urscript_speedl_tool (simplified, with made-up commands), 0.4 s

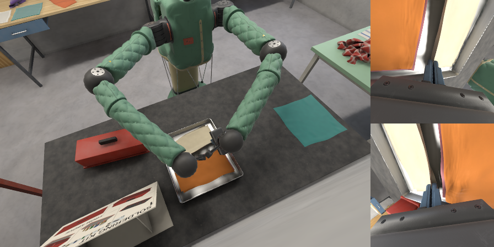R -92 772 296, -22 87 44, 39 50 -78, 2. L 81 774 383, -22 87 44, -39 -49 78, 2. Base. Camera 805, -6 84 53, 100 8 0

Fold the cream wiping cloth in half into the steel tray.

right: speedl(in_tool([-0.001, 0.009, 0.005, 0.02, -0.01, 0.01]), a=5)
right: rq_move(252)
left: speedl(in_tool([0.001, -0.011, 0.004, -0.01, 0.00, 0.00]), a=5)
left: rq_move(252)
set_base([0.000, 0.000, 0.000])
